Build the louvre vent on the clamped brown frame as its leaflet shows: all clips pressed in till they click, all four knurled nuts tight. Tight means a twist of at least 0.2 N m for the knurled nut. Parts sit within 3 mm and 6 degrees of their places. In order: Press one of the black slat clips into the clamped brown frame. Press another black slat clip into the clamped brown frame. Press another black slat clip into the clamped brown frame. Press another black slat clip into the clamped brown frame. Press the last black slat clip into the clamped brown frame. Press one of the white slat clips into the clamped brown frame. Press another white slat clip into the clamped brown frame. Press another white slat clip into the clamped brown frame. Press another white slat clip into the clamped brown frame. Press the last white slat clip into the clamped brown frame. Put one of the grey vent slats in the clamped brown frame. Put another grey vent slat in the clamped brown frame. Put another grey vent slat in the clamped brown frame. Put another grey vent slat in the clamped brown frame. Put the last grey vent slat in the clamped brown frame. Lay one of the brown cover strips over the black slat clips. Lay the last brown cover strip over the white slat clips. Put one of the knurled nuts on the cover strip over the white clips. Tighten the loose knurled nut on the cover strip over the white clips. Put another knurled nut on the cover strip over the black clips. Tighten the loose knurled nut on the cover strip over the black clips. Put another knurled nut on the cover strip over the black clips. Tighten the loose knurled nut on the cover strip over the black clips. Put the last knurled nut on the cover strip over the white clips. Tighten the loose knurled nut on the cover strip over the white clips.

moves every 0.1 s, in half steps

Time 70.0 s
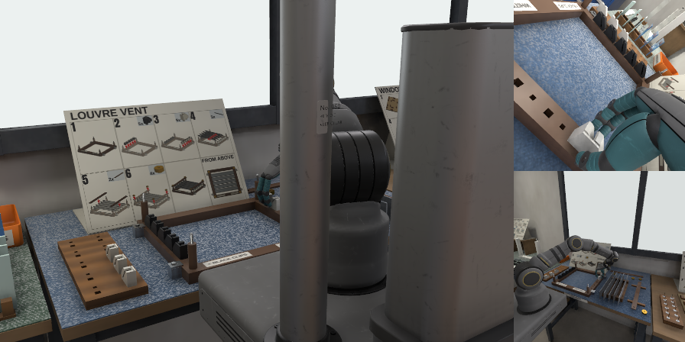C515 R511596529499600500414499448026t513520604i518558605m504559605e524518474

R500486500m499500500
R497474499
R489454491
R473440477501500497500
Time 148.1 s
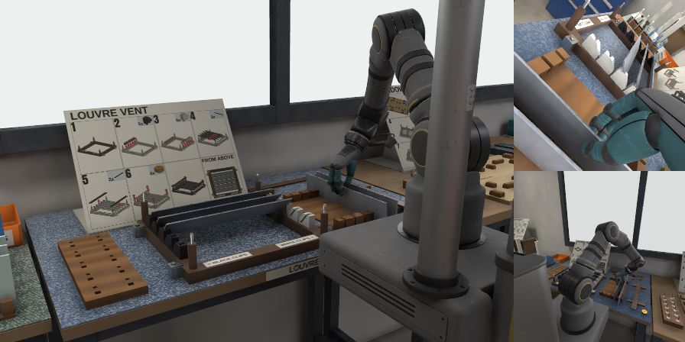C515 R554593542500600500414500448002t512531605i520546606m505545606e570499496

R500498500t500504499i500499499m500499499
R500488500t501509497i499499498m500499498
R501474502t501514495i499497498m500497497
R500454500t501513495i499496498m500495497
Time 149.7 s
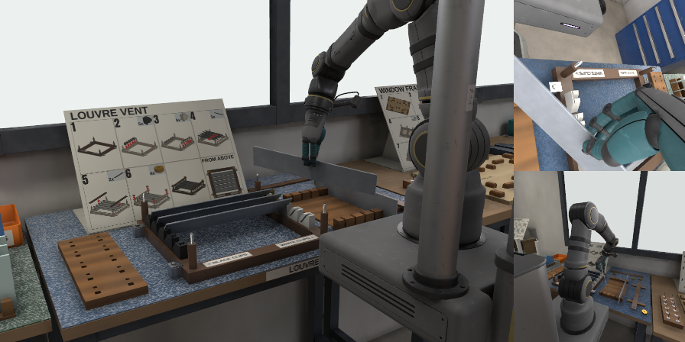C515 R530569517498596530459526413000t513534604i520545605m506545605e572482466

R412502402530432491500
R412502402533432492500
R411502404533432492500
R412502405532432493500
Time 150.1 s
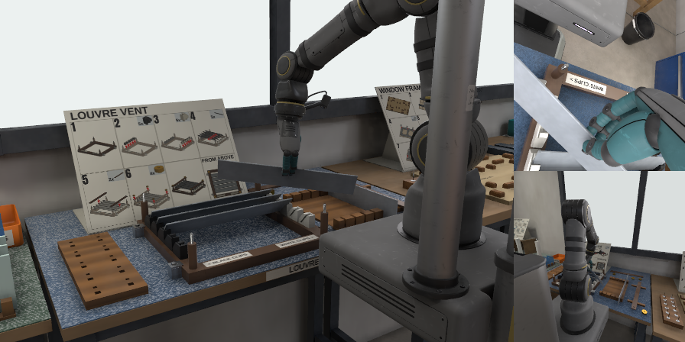C515 R515569502489589544496544410000t513534604i520545605m506545605e572481460

R413502407532432493500
R418504411530434494500
R425508418529438493500
R443524437521454495500
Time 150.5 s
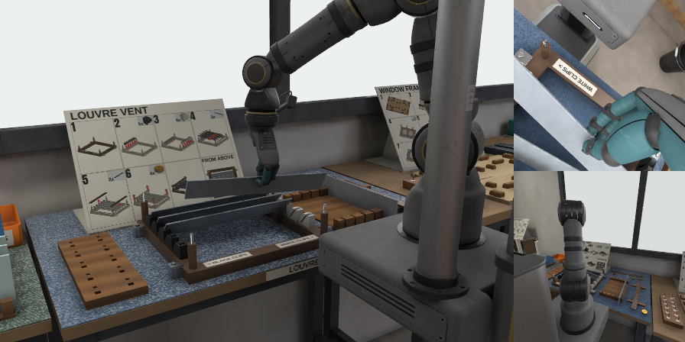C515 R501570487474581552530558424000t513534604i520545605m506545605e568481457

R461540456515470497500
R480548477
R490544490
R498528497500498500500
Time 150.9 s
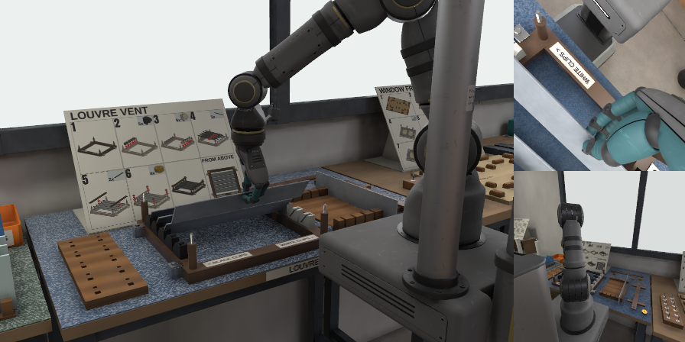C515 R495577481468578554540563433000t513533604i520545605m506545605e562483458

hold
hold
hold
hold
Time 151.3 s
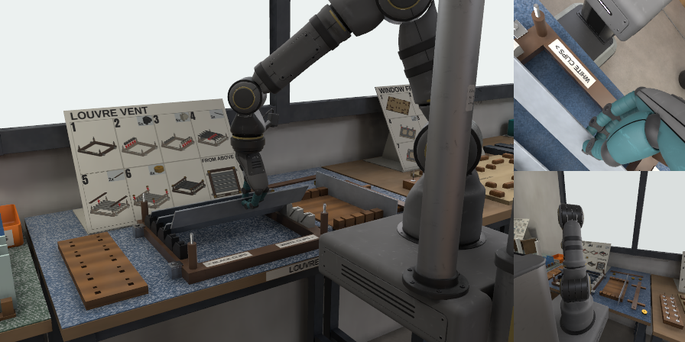C515 R495578481468578554540562433000t513533604i520545605m506545605e561483459

hold
R502498503
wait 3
R503502501502498503500
R504508499506498508500
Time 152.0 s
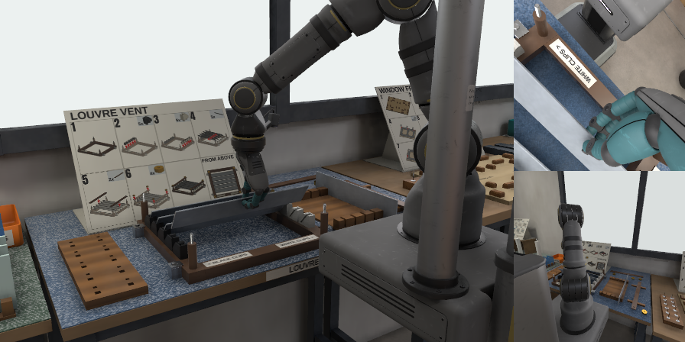C515 R495579481467578554540563434000t513533604i520545605m506545605e562483459

R506514498511496512500
R508518497513496513500
R508518497512496511500
R506518498508498509500
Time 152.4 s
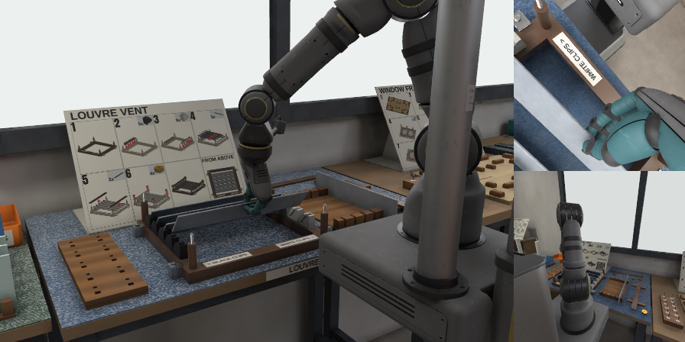C515 R496581481462572558537569438000t513533604i520545605m506545605e563483457

R503518501
R501518502
R499518506501500502500
R497514509
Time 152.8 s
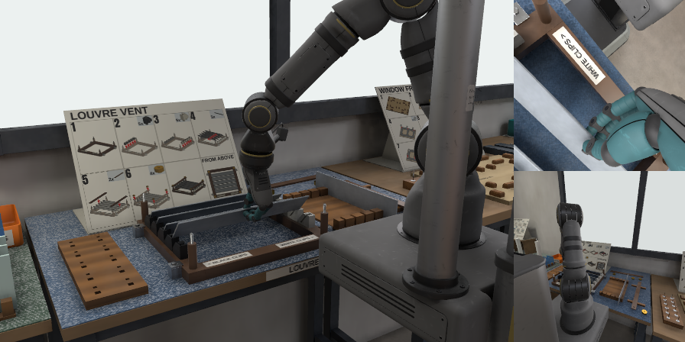C515 R496585481460570559536571440000t513533604i520545605m506545605e562483457

hold
R499504506
hold
hold
hold
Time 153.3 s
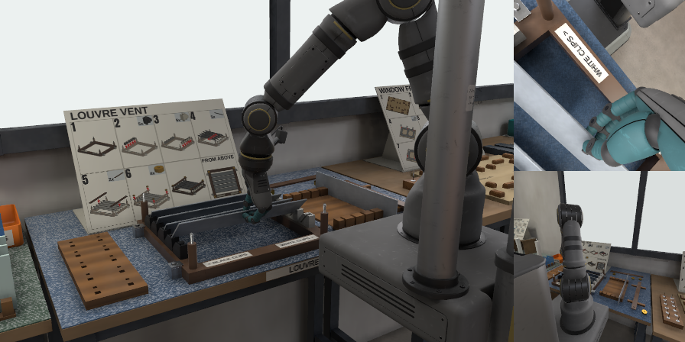C515 R495586482460570559536572440000t513533604i520545605m506545605e561483458

R503498505i499496499
R504498507500502500500
R503500508501504497500
R498504508502506496500
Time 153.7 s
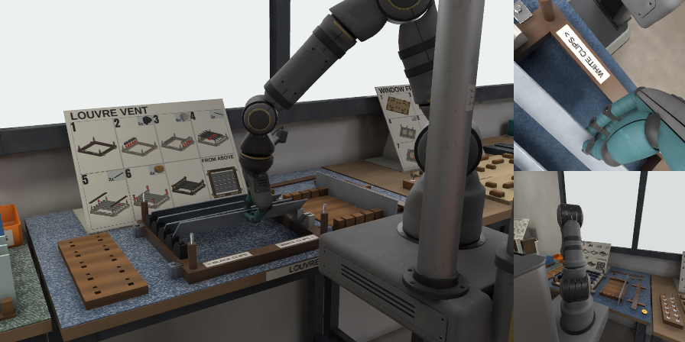C515 R496586483461570560536572440000t513534604i520545605m506545605e561483458

R494508509
R492510510501504497500
R492512513501504497500
R490516514
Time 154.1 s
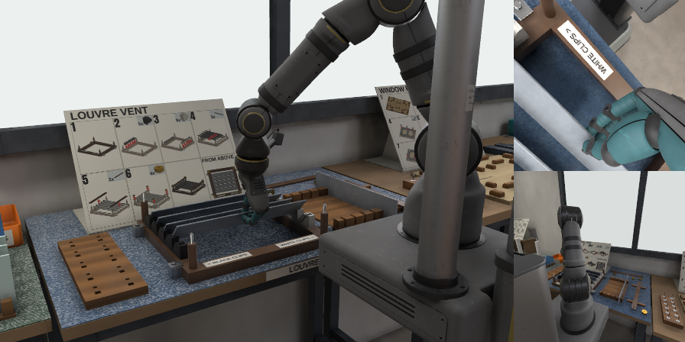C515 R494587484464570561535571439000t513534604i520545605m506545605e558485459

R488518515502502499500
R490520517502502499500
hold
hold
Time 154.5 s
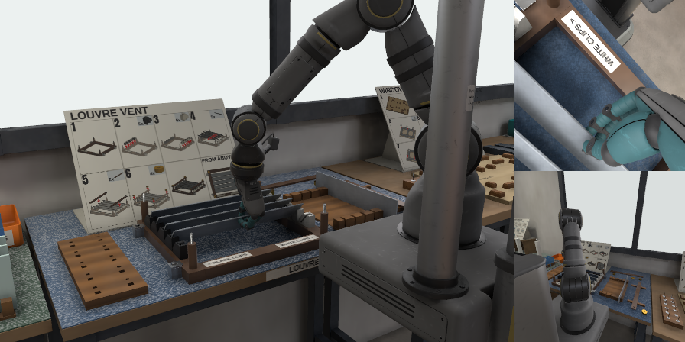C515 R493590486465570562535571440000t513534604i520545605m506545605e554486461

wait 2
R499502503t501506498i499498499m499497499
Rt501500500i500500501m500499500
Rt500499500i500501500m500501500
Rt500499500i500502500m500502500
Rt500498500i500503500m500503500
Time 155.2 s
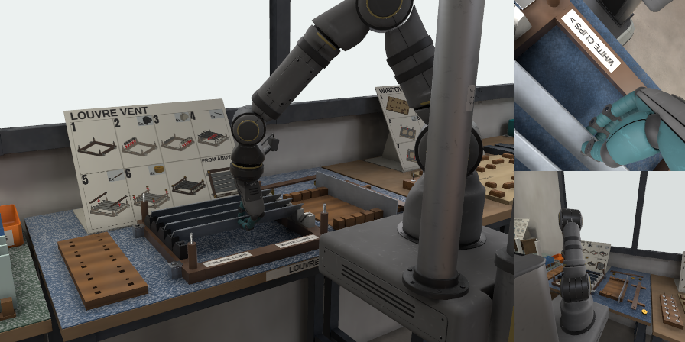C515 R493591486465570562535572440002t513532604i520546605m506546605e554487461

Rt500497500i500503500m500503500
R501498502t500495500i500505500m500505500
Rt500497500
Rt500498500
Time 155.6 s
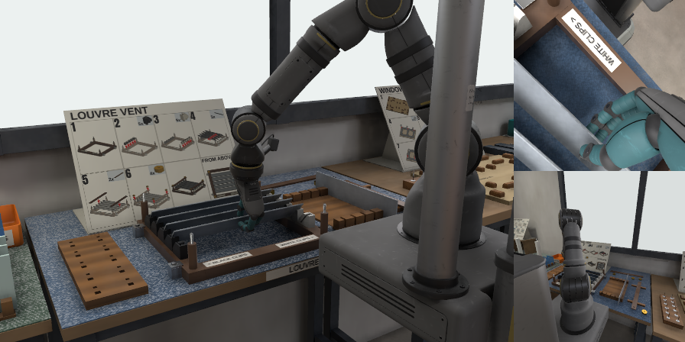C515 R492591486465570562535572440011t513528604i520551605m506551605e554487461

Rt500499500
R503494498
R508486490
R512468482498502501500
R518448476496506501500
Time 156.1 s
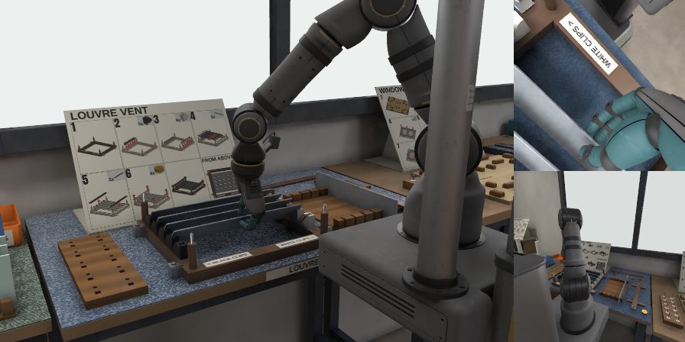C515 R493589485465570562535572440012t513527604i520552605m506552605e556486460

R523432487489518502500
R533428509479534505500
R551438543471548507500
R574458573465558509500
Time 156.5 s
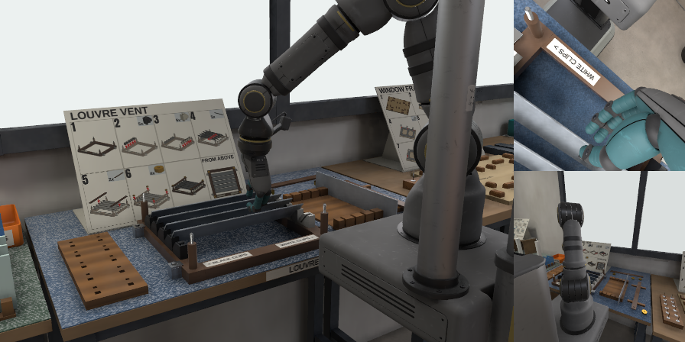C515 R497579484471574561526568431012t513527604i520552605m506552605e565482458

R594476596463564510500
R605486608461566510500
R608492613461568510500
R609494615461568510500
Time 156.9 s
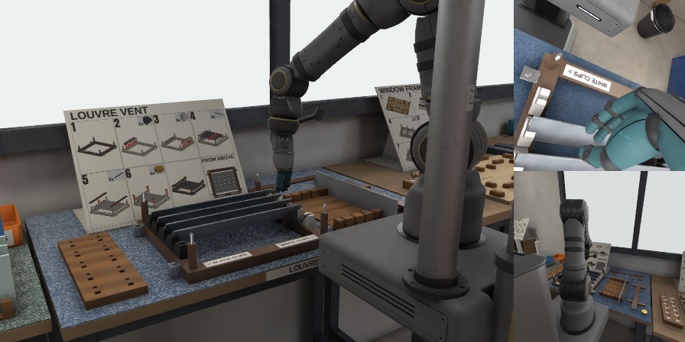C515 R515575501489586550490549413012t513527604i520552605m506552605e572481459

R610496616461568510500
R612500615462566511500
R612504615462566511500e487520569
R615510616463566510500
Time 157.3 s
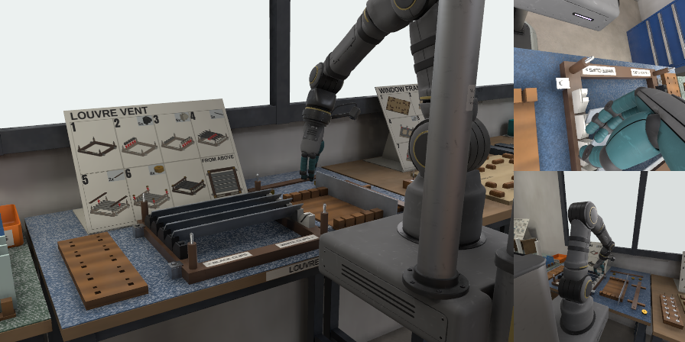C515 R533575519499595531454528415012t513527604i520552605m506552605e572483468

R615516616462568509500
R615522616462568509500
R605524605465562509500
R589526589470554509500
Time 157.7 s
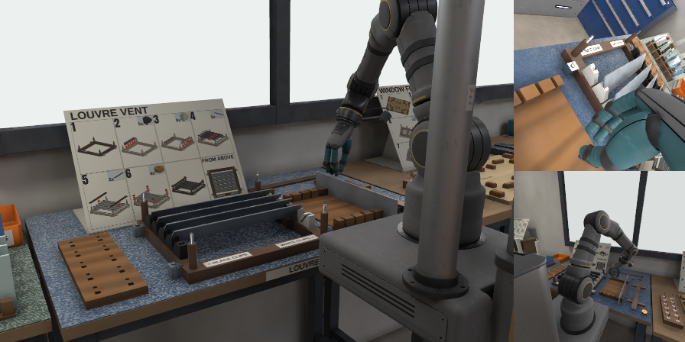C515 R551578537502600510424508435012t513527604i520552605m506552605e571490485

R565528564478538507500
R540532538488522503500
R520528518
hold
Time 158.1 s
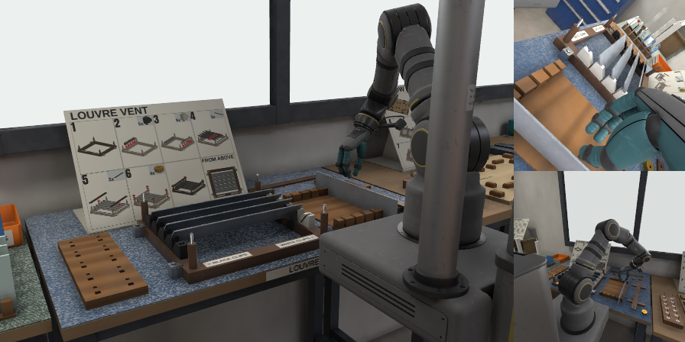C515 R560583545500600499414499448012t513527604i520552605m506552605e573497495

hold
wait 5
R500500500
hold
hold
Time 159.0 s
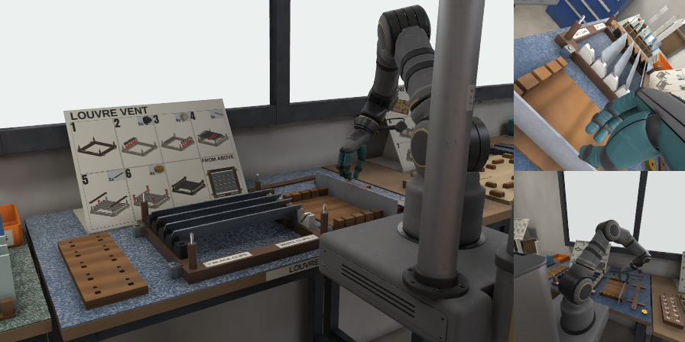C515 R560584545500600500414500448012t513527604i520552605m506552605e573498495

R500512500
R501524502
R502536503
R503542505
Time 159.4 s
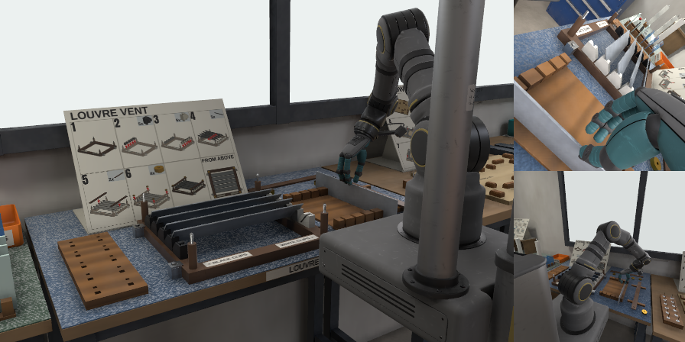C515 R560588545500600500414500448012t513527604i520552605m506552605e573499496

R505540504
R504534502t500503500i500497500m500498500
Rt500505500i500495500m500496500
R500510500t500505500i500495500m500496500
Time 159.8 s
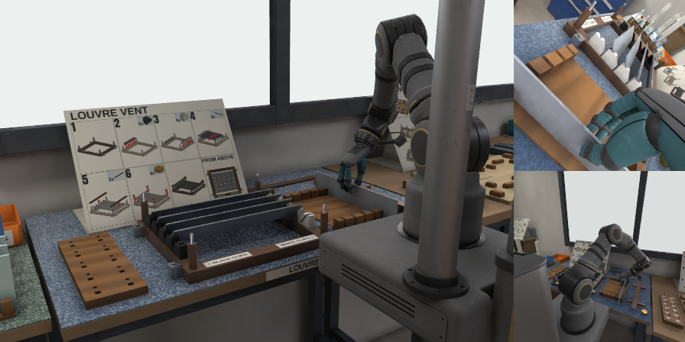C515 R561593546500600500414500448006t513530604i520549606m506549605e573502499

Rt500505500i500494500m499495500
Rt500504500i500494500m499495500
Rt500505500m500495500
R500498500t500502499i499497499m501500500
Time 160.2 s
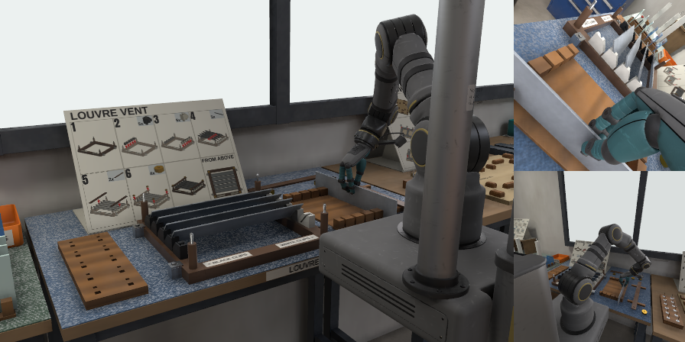C515 R561593546500600500414500448000t513532605i521545606m505545606e573502499

R501488502t500507497i498496498m500499499
R501474502t501512495i498495497m499497497
R501454502t502515494i499495497m499496497
R500434500t502514495e496474473
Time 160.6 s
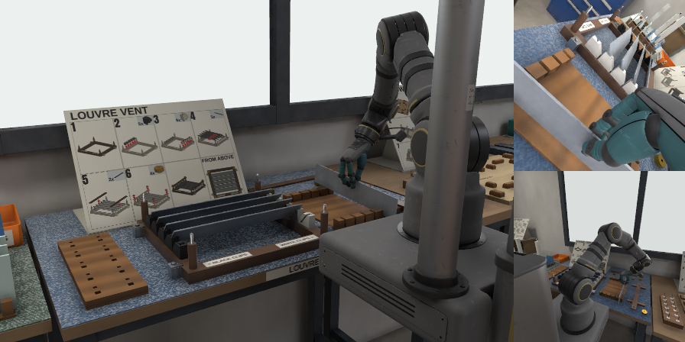C515 R561589546500600500414500448000t513533604i520543606m505544604e573500498

R500408500m500497499
R497388495500498500500t502513495
R480394475506486498500
R460418448514470495500
